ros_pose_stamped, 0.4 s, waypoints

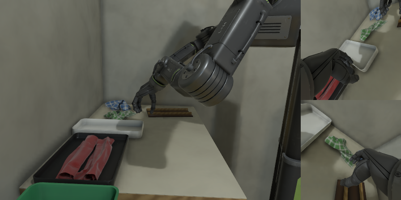R 566 -129 97, -1 1 -100, 99 13 -1, 60, tips 13 3 105, 18 76 105, 3 75 106, -11 76 102, -23 77 91. L 439 129 128, 0 -4 -100, -100 -2 0, 37, tips 12 -15 104, 17 -64 105, 3 -64 105, -11 -65 102, -23 -66 92. Base. Camera 66 878 373, 41 -88 -24, -90 -43 2
right_pose: {position: {x: 0.5662, y: -0.1289, z: 0.0966}, orientation: {x: -0.659, y: -0.752, z: -0.001, w: 0.009}}
right_gripper: {position: 0.0595}
right_thumb: {thumb_x: 0.0126, thumb_y: 0.0034, thumb_z: 0.1047}
right_index: {index_x: 0.0176, index_y: 0.0756, index_z: 0.1055}
right_middle: {middle_x: 0.0033, middle_y: 0.0754, middle_z: 0.1058}
right_ring: {ring_x: -0.0107, ring_y: 0.0759, ring_z: 0.1024}
right_little: {little_x: -0.0234, little_y: 0.0771, little_z: 0.0910}
left_pose: {position: {x: 0.4386, y: 0.1293, z: 0.1277}, orientation: {x: 0.713, y: -0.701, z: 0.014, w: 0.015}}
left_gripper: {position: 0.0367}
left_thumb: {thumb_x: 0.0124, thumb_y: -0.0149, thumb_z: 0.1043}
left_index: {index_x: 0.0174, index_y: -0.0643, index_z: 0.1051}
left_middle: {middle_x: 0.0035, middle_y: -0.0642, middle_z: 0.1052}
left_ring: {ring_x: -0.0109, ring_y: -0.0647, ring_z: 0.1024}
left_little: {little_x: -0.0227, little_y: -0.0663, little_z: 0.0921}
base: {forward: 0.0000, left: 0.0000, turn_left: 0.000}

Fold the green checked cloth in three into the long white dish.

right_pose: {position: {x: 0.6593, y: -0.1552, z: 0.0766}, orientation: {x: -0.629, y: -0.777, z: 0.004, w: 0.001}}
right_gripper: {position: 0.0596}
right_thumb: {thumb_x: 0.0127, thumb_y: 0.0034, thumb_z: 0.1047}
right_index: {index_x: 0.0175, index_y: 0.0758, index_z: 0.1054}
right_middle: {middle_x: 0.0033, middle_y: 0.0756, middle_z: 0.1058}
right_ring: {ring_x: -0.0107, ring_y: 0.0760, ring_z: 0.1024}
right_little: {little_x: -0.0233, little_y: 0.0771, little_z: 0.0912}
left_pose: {position: {x: 0.4388, y: 0.1296, z: 0.1275}, orientation: {x: 0.713, y: -0.701, z: 0.014, w: 0.016}}
left_gripper: {position: 0.0366}
left_thumb: {thumb_x: 0.0126, thumb_y: -0.0147, thumb_z: 0.1043}
left_index: {index_x: 0.0173, index_y: -0.0644, index_z: 0.1051}
left_middle: {middle_x: 0.0035, middle_y: -0.0638, middle_z: 0.1052}
left_ring: {ring_x: -0.0108, ring_y: -0.0647, ring_z: 0.1024}
left_little: {little_x: -0.0227, little_y: -0.0665, little_z: 0.0921}
base: {forward: 0.0000, left: -0.0001, turn_left: 0.000}
